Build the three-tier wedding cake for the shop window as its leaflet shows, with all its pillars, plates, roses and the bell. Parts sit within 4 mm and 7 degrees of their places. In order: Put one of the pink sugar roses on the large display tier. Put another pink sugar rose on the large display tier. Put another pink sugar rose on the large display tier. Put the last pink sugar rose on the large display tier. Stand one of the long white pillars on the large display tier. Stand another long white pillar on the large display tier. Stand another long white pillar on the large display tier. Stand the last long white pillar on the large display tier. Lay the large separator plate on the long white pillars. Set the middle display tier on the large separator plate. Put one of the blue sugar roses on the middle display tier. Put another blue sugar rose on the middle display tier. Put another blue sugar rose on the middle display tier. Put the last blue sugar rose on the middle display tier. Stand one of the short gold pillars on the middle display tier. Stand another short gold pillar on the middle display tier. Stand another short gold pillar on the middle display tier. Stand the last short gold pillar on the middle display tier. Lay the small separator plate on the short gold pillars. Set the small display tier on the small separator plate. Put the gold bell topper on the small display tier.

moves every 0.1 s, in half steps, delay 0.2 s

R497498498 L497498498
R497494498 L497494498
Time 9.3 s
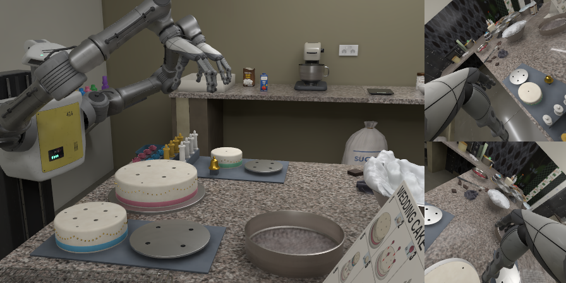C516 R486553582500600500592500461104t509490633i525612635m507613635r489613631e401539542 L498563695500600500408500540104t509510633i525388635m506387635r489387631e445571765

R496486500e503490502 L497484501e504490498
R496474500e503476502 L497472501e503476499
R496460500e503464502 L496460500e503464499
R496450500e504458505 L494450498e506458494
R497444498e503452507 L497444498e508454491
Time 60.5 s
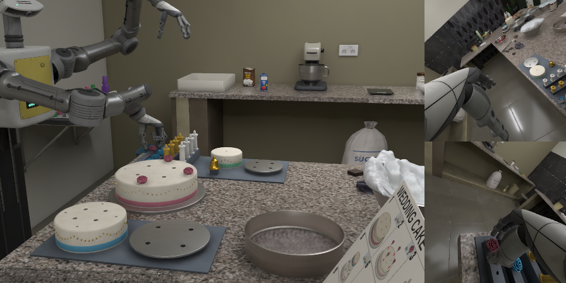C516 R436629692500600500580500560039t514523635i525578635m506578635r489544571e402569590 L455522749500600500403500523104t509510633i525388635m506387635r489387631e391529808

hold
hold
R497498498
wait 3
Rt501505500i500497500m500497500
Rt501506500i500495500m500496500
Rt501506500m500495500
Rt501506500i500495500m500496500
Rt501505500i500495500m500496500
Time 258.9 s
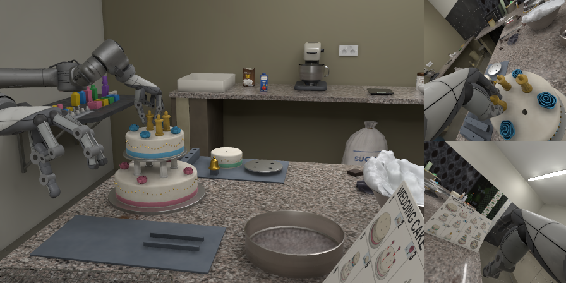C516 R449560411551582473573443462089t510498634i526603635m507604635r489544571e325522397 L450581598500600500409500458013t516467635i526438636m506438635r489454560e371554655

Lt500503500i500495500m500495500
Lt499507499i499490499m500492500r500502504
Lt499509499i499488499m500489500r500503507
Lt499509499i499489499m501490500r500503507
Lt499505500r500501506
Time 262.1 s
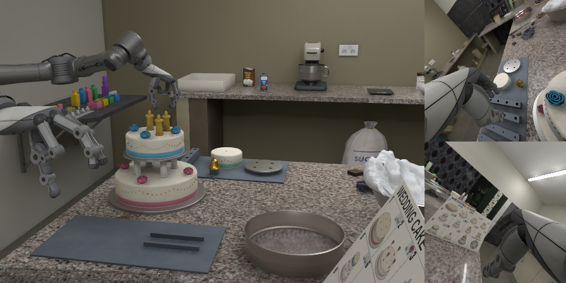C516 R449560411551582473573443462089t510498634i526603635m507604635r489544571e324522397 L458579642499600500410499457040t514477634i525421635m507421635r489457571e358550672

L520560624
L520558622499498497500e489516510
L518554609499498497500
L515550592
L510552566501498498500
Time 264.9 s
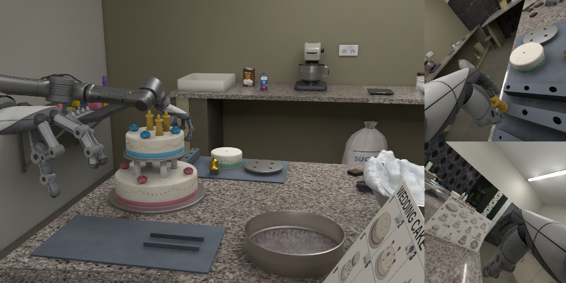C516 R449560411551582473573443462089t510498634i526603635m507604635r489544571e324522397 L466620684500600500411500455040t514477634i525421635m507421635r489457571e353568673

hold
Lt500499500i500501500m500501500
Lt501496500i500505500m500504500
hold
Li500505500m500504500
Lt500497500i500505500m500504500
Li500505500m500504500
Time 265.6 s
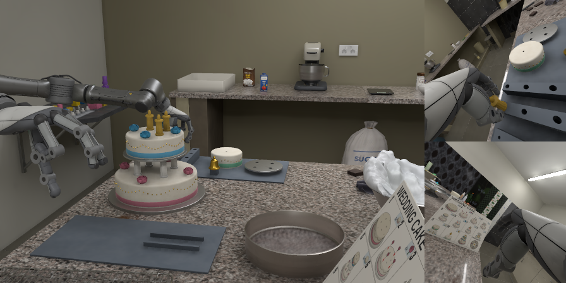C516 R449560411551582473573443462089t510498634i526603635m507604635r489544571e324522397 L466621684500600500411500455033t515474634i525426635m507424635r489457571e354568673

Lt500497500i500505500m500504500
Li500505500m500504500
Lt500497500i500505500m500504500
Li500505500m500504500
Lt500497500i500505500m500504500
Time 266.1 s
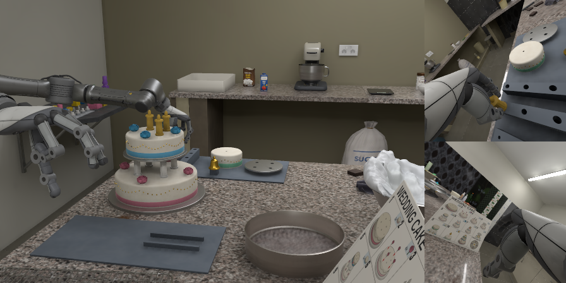C516 R449560411551582473573443462089t510498634i526603635m507604635r489544571e324522397 L466621684500600500411500455023t515471634i526433635m507430635r489457571e354568673

Lt500497500i500505500m500504500
Lt501497500i500505500m500505500
Lt501496501i500506500
Lt500501500i500500499m500505500
Lt500497499i499503498m500501499
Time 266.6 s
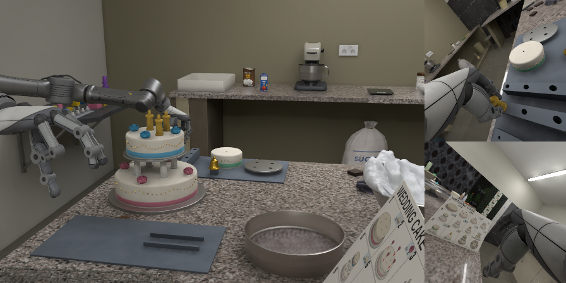C516 R449560411551582473573443462089t510498634i526603635m507604635r489544571e324522397 L466621684500600500411500455013t516468634i526439636m507437635r489457571e354568673

Lt501490497i498505498m499503498r500500498
Lt502483495i498508498m499505497r500500497
Lt501487497i499506498m500504498r500500497
Lt501489497i499507498m500505498r500500497
Lt500489497r500500497
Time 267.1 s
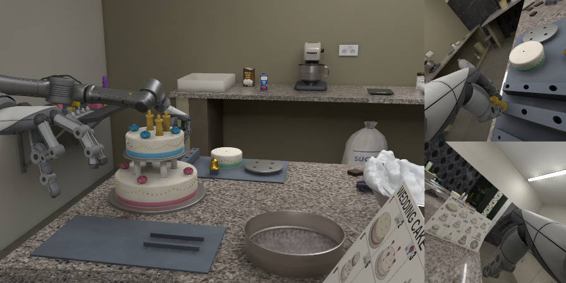C516 R449560411551582473573443462089t510498634i526603635m507604635r489544571e324522397 L466621684500600500411500455010t516466634i525441636m506438635r489457569e354568673

Lt500489497r500500497
Lt500489497r500499497
Lt500489497r500499497
L497488501t500489497r500499497
L497472501t500489497r500499497
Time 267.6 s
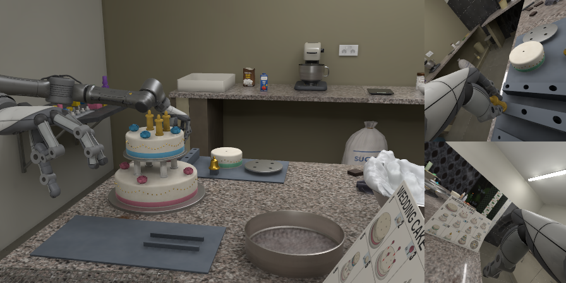C516 R449560411551582473573443462089t510498634i526603635m507604635r489544571e324522397 L466621684500600500411500455010t516466634i526441636m507438635r489456564e353568673

L497444501t500489497e506470502
L497420498t500489497r500499499e508460503
L494398487500502500500t500488497m500506498r500498499e507450504
L492392471500504500500t500488497
L488400440500508500500t500486496i498508497m500506497
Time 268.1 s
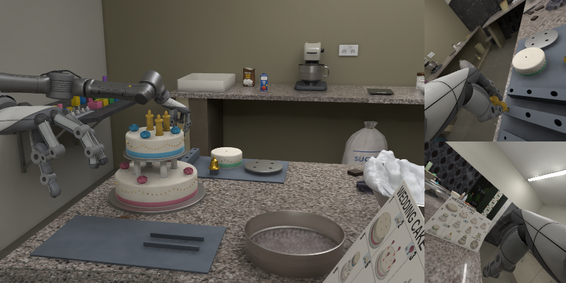C516 R449560411551582473573443462089t510498634i526603635m507604635r489544571e324522397 L466609684500600500411500455010t516466634i526441636m507438635r489455561e353560675

L485414412499512502500t501485495m499507496
L483422392499514502500t501484495i498509496m499508496
L481426384499514502500t501484495
L481426381499516502500t500484495e522472481
L480428383499516502500t500484495e524468477
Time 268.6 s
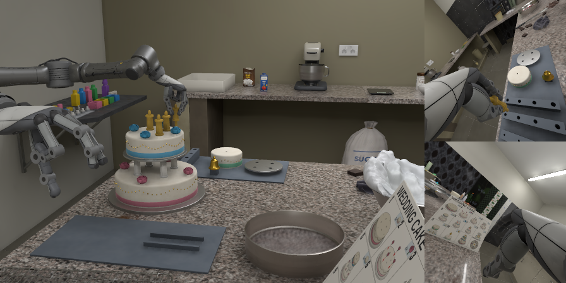C516 R449560411551582473573443462089t510498634i526603635m507604635r489544571e324522397 L463585665501600501407501463009t516465634i526442635m506438635r489453560e354552676

L480428383497516501500t500484495e527468472
L478428382499516502500t500484495
L481428381499516502500t500484495
L481426381499516502500t500484495
L481428381499516502500t500484495
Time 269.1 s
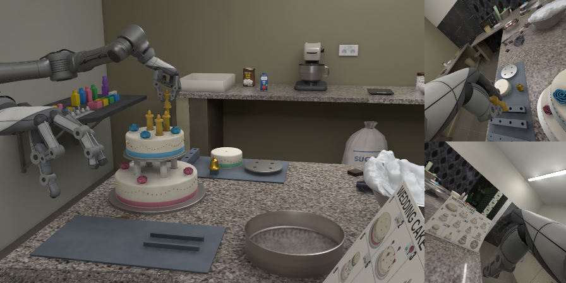C516 R449560411551582473573443462089t510498634i526603635m507604635r489544571e324522397 L459567634501600501403501476009t516465634i526442635m506438635r489453560e360543670

L480428383497516501500t500484495
L479440380497516501500t500484495e539464442
L479454377500516500500t500484495
L476472373500518500500t500484495
L477488369500518500500t499487496i498506498m500506498
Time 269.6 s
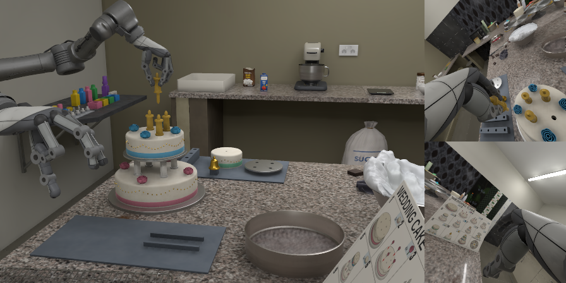C516 R449560411551582473573443462089t510498634i526603635m507604635r489544571e324522397 L455550603500600500401500490009t516465634i526442635m506438635r489453560e371535656

L477496369499518502500t500485495i497507497m500507497
L477496369497518501500t500484495i497508497
L477496372498518499500t500484495
L477496372498518499500t499487496i498507497m500507497e530488412
L477498369498516499500t499490497i499506498m500505498e525488412
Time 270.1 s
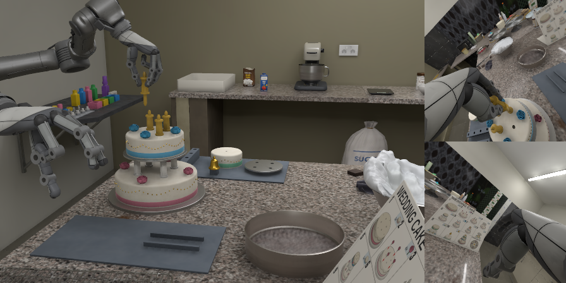C516 R449561411551582473573443462089t510498634i526603635m507604635r489544571e324522397 L450548568500600500400500506009t516465634i525441635m506438635r489453560e380533637

L475496368498516499500t499489497i499507498
L477496369498518499500t499487496m500507497
L476498371500518500500t499489496m500506497
L476498371498518499500t499487496i498507497m500507497
L476498371498518499500t499485496i498508497
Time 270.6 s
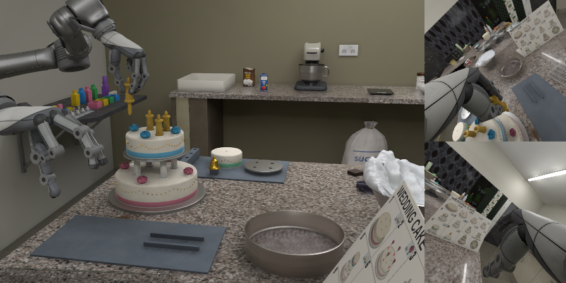C516 R449561411551582473573443462089t510498634i526603635m507604635r489544571e325522397 L445547533500600500402499521009t516465634i526442636m507438635r489453560e386530612

L477496372498518499500t499484495e493484389
L476496373498516499500t499484495m499507497e484482390
L479496384498516499500t499484495m499508496
L482496398497514498500t499484495i497508497
L483496418497512498500t499485495
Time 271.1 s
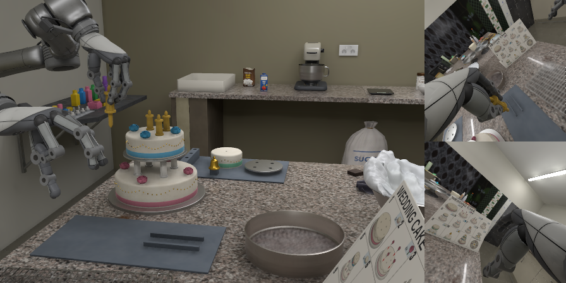C516 R449560411551582473573443462089t510498634i526603635m507604635r489544571e325522398 L440547499499600501407499536009t516465634i527442636m507438635r489453560e384526584

L486496439498508496500t499485495
L491496461499506497500t499484495
L495498478t499484495
L496496491t498490497i499506498m500505498
Lt498490497
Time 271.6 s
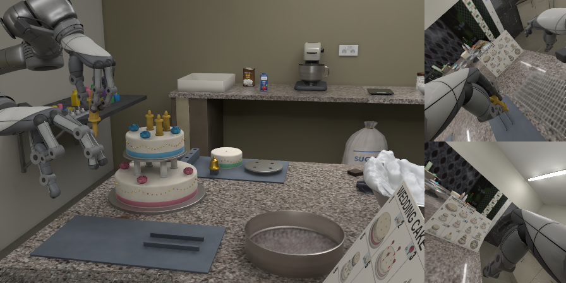C516 R449560411551582473573443462089t510498634i526603635m507604635r489544571e325522398 L438547481499600501410499544009t516465634i526442636m506438635r489453560e379524570

L498498503498500499500t498490497
Lt498489497
Lt498489497
L495498504t498489497 B500502499
Lt498489497 B501507496
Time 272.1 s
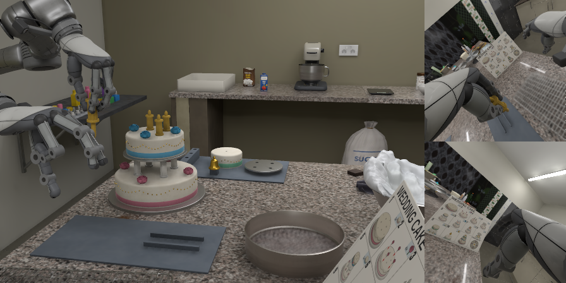C516 R449560411551582473573443462089t510498634i526603635m507604635r489544571e325522398 L438547480500600500410500544010t516466634i526442636m507438635r489453560e379525570

Lt498489497 B502512494
Lt498489497 B502517491
Lt498489497 B503522489
Lt498489497 B504528486
Lt497489497 B504533483
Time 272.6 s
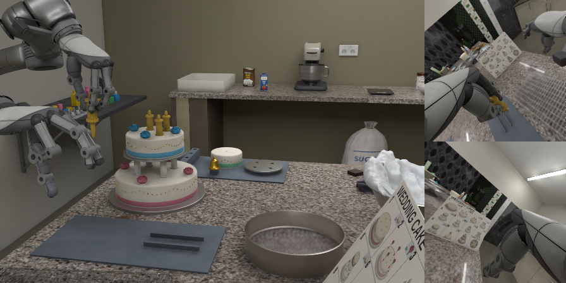C516 R447561413550582472572443461089t510498634i526603635m507604635r489544571e322522403 L437547482500600500411500546010t516466634i526442636m507438635r489453560e381525574

Lt497489497 B504537481
Lt497489497 B506541479
Lt497489497 B507545477
Lt497489497 B507550474
Lt497489497 B507554472
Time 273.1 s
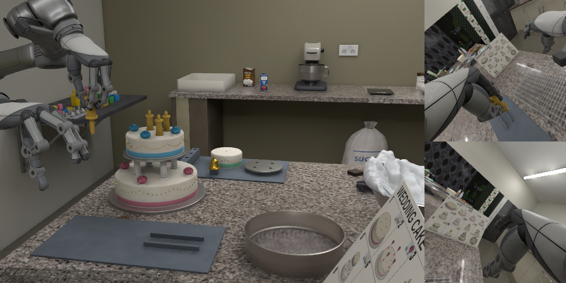C516 R439560420548582469569443456089t510498634i526603635m507604635r489544571e314522420 L434547490500600500414500551010t516466634i526442636m507438635r489453560e385525586

Lt497489497 B508557470
Lt497489497 B509560469
Lt497489497 B510564467
Lt497489497 B510567465
Lt497489497 B510569464
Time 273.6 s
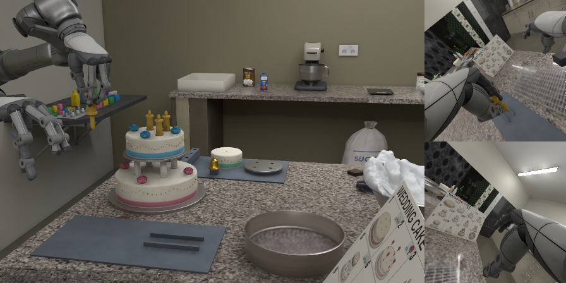C516 R429560432545582464564443449089t510498634i526603635m507604635r489544571e304522446 L431547502500600500420500560010t516466634i526442636m507438635r489453560e393525604

Lt497489497 B511571464
Lt497489497 B511573462
Lt497489497 B511575461
Lt497489497 B512576461
Lt497489497 B512577460
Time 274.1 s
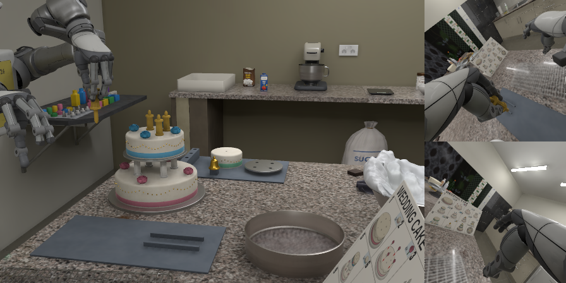C516 R418560449539582459557443441089t510498634i526603635m507604635r489544571e295522480 L430547518500600500429500570010t516466634i526442636m507438635r489453560e405525624

Lt497489497 B512577460
Lt497489497 B512578460
Lt497489497 B512578460
Lt497489497 B512577460
Lt497489497 B512576461
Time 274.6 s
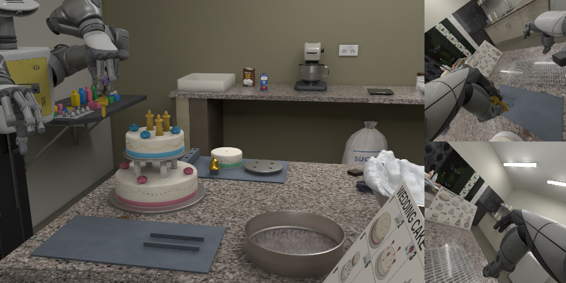C516 R409560469533582453548443433089t510498634i526603635m507604635r489544571e292522517 L430547536500600500440500580010t516466634i526442636m507438635r489453560e421525644

Lt497489497 B511575461
Lt497489497 B511573462
Lt497489497 B511571463
Lt496489497 B511569465
Lt496489497 B510567466
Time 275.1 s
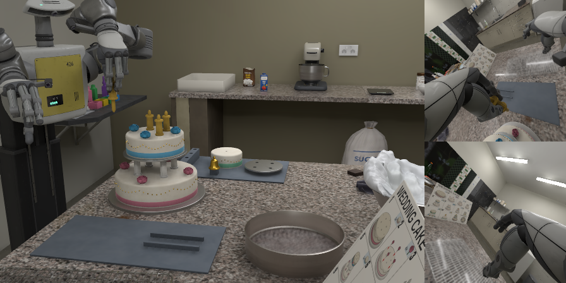C516 R402560490526582449538443427089t510498634i526603635m507604635r489544571e294522553 L433547553500600500452500588010t516466634i526442636m507438635r489453560e439525661

Lt496489496 B509564467
Lt496489496 B509561468
Lt496489497 B509557470
Lt496489497 B508553472
Lt496489497 B507549474
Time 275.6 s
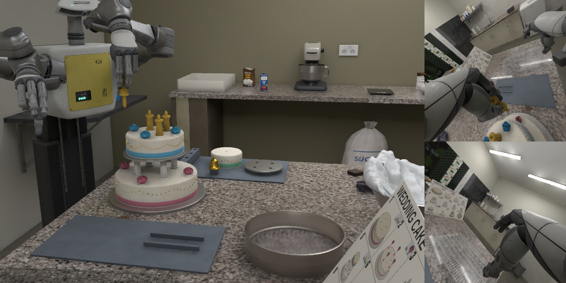C516 R400560508520582446529443423089t510498634i526603635m507604635r489544571e299522584 L438547567500600500463500593010t516466634i526442636m507438635r489453560e456525673

Lt496489497 B506546476
Lt496489497 B505542479
Lt496489497 B505537481
Lt496489497 B505532484
Lt496489497 B504527486
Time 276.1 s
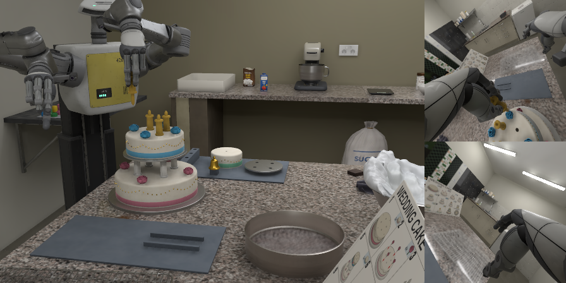C516 R399560521515582445522443421089t510498634i526603635m507604635r489544571e305522604 L442547576500600500471500596010t516466634i526442636m507438635r489453560e469525680

Lt496489497 B503523488
Lt496489497 B502518491
Lt496489497 B501512494
Lt496489496 B501507496
Lt496489496
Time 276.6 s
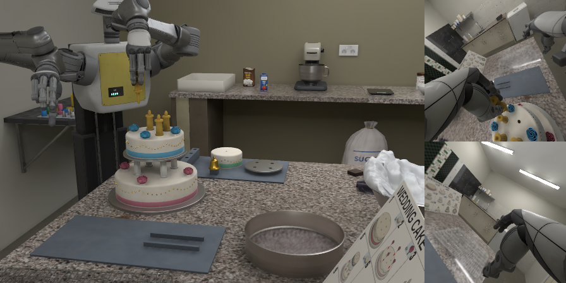C516 R399560527513582444519443420089t510498634i526603635m507604635r489544571e308522614 L445547581500600500475500597010t516466634i526442636m507438635r489453560e475525683

Lt496489497
Lt496489497
Lt496489497
Lt496489497
Lt496489497
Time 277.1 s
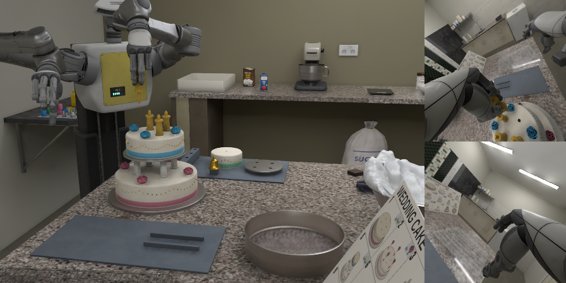C516 R399561528512582444518443420089t510498634i526603635m507604635r489544571e309522615 L445547581500600500476500597010t516466634i526442636m507438635r489453560e476525684

Lt496489497
Lt496489497
Lt496489497
Lt496489497
Lt496489497
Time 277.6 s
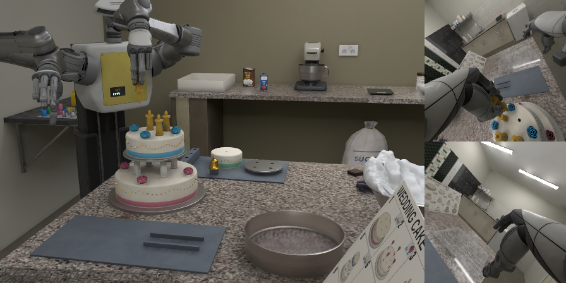C516 R399560528512582444518443420089t510498634i526603635m507604635r489544571e309522615 L445547581500600500475500597010t516466634i526442636m507438635r489453560e476525684

Lt496489497
Lt496489497
Lt496489497
Lt496489497
Lt496489497
L501506506t496489496
L500518507t496489496
L501542510t496489497
L501564513t496489497
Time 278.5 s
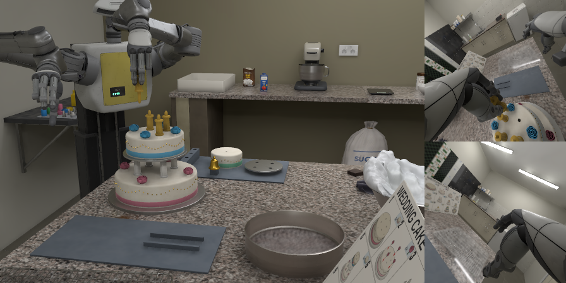C516 R399560528512582444518443420089t510498634i526603635m507604635r489544571e309522615 L445548582500600500476500597010t516466634i526442636m507438635r489453560e477526684

L503574514t496489497
L504570512t496489497
L501552510t496489497
L500532507t496489497
L498514506t496489497
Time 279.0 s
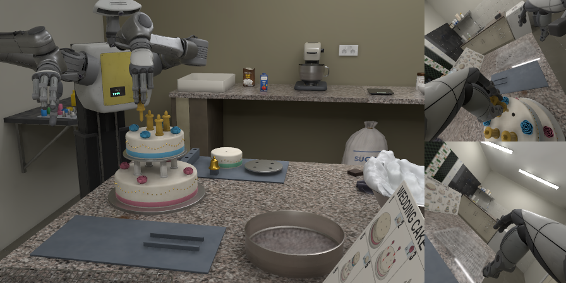C516 R399560528512582444518443420089t510498634i526603635m507604635r489544571e309522615 L445565584500600500475500597010t516466634i526442636m507438635r489453560e483538684

L501504506t496489497
L501498506500498500500t496489497
L502498504t496489497
Lt496489497
L500504504t496489497
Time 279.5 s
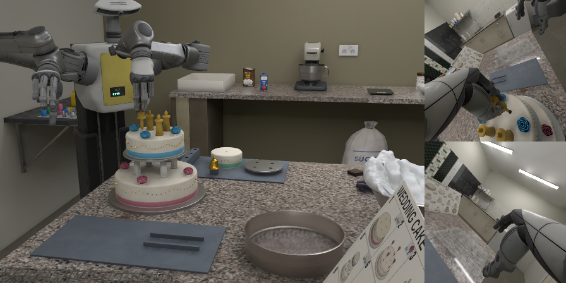C516 R399560528512582444518443420089t510498634i526603635m507604635r489544571e309522615 L445568584500600500475500597010t516466634i526442636m507438635r489453560e483539685

L500512504t496489497
L501516506t496489497
L501518506t496489497e500506500
L501516506t496489497
L500512504t496489497
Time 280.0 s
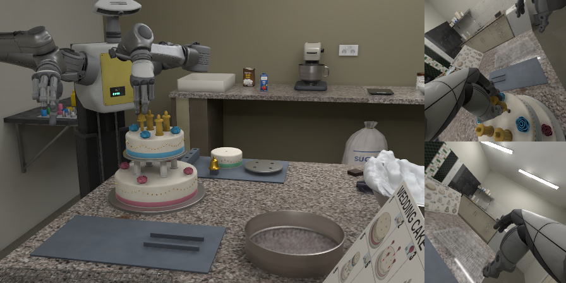C516 R399560528512582444518443420089t510498634i526603635m507604635r489544571e309522615 L445571584500600500475500597010t516466634i526442636m507438635r489453560e484541685

Lt496489497
Lt496489496
L501498503t496489496
Lt496489497
Lt496489497
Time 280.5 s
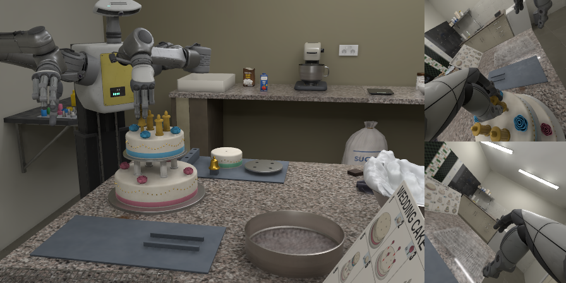C516 R399560528512582444518443420089t510498634i526603635m507604635r489544571e309522615 L445573584500600500475500597010t516466634i526442636m507438635r489453560e484541685

Lt496489497
Lt496489497
L502496508t496489497
Lt496489497
Lt496489497
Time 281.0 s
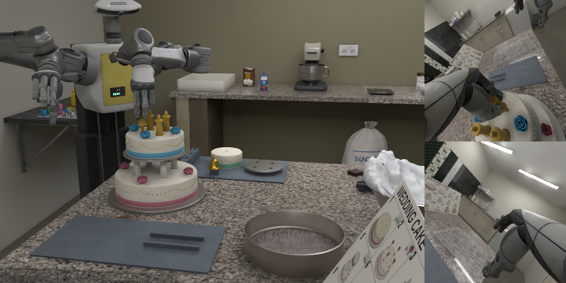C516 R399560528512582444518443420089t510498634i526603635m507604635r489544571e309522615 L445573584500600500475500597010t516466634i526442636m507438635r489453560e484542685

Lt496489497
Lt496489497
L500500504t496489497
L500510504t496489497
L500520504t496489497
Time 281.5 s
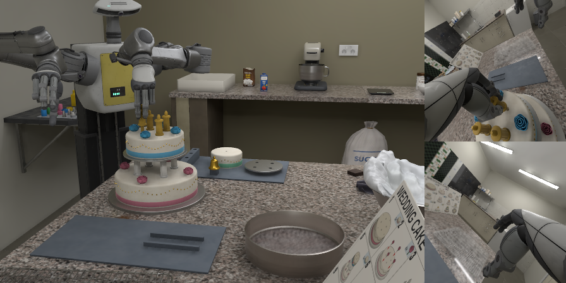C516 R399560528512582444518443420089t510498634i526603635m507604635r489544571e309522615 L445573585500600500475500597010t516466634i526442636m507438635r489453560e485542685

L500524504t496489496
L500526504t496489496
L500524504t496489497
L501518506t496489497
Lt496489497
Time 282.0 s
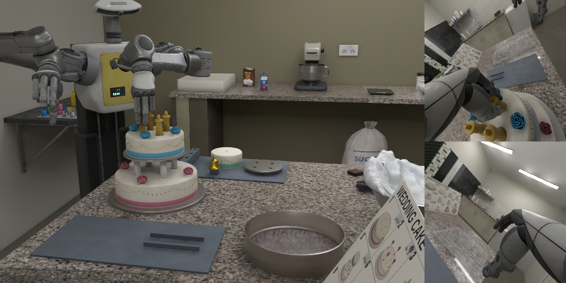C516 R399560528512582444518443420089t510498634i526603635m507604635r489544571e309522615 L445580584500600500475500597010t516466634i526442636m507438635r489453560e485546685

L502502504t496488496i498506497
Lt496486495i497507497m500506497
Lt496485495i497508497m500507497
Lt497489497i498506498m500505498
Lt499497499i500502499m500502499
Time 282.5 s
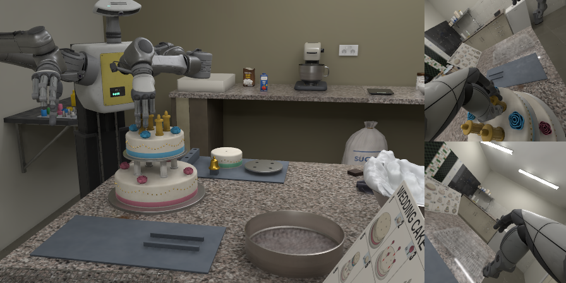C516 R399560528512582444518443420089t510498634i526603635m507604635r489544571e309522615 L445580584500600500475500597009t516465633i525441636m507438635r489453560e485546685

Lt500501500i501500500m500499500
Li501499500
Lt500501500i500499500m500499500
Lt500501500i500499500m500499500
Lt499503500i499497500m500496500
Lt499508500i499490499m500490500r500502504
Lt498510500i499483499m500488500r500501505
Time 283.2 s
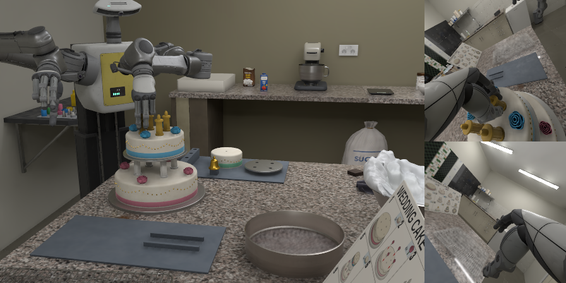C516 R399560528512582444518443420089t510498634i526603635m507604635r489544571e309522615 L446581584500600500475500597015t516468634i526439636m507435635r489453560e485547685

Lt499509500m500490500r500501506
Lt499504500r500501506
Lt500501500r500501505
Lt500498500r500502504
hold
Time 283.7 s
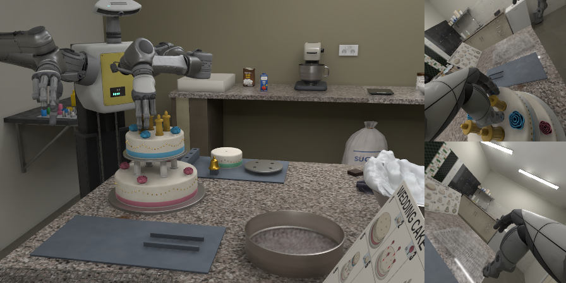C516 R399560528512582444518443420089t510498634i526603635m507604635r489544571e309522615 L446581584500600500475500597040t514478634i525422635m507423635r489455569e485547685

hold
R510496511 L500486504t500503500i500497500m500496500r500500501
R522496521503498499500 L500470504t499507500i500493500m500493500
R541494536507498500500 L500442504t498510500i500490500m500490500
R560492550510496499500 L503422507t498511500i500489500m500489500
R583490567513496499500 L512416510499498502500t498511500i500489500m500489500
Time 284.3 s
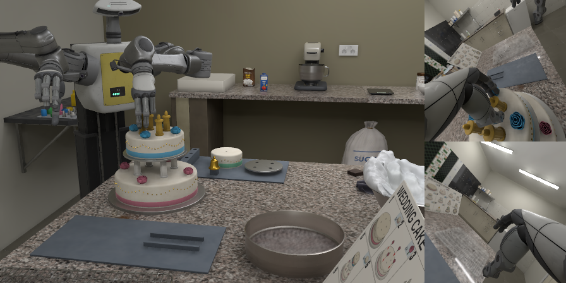C516 R402560530513583446519444419089t510498634i526603635m507604635r489544571e311522613 L445577585500600500475500597047t513481634i525417635m507417635r489457571e485543685

R599490579513494499500 L526426519t498511500i500489500m500489500
R606490586514494500500 L551454532500494504500t498511500i500489500m500489500e540478523
R608492588517494499500e581496466 L577484547498492506500t499509500i500491500m500491500
R611490587517492499500 L597510559498490506500
R611490587515492498500 L609528567497488508500
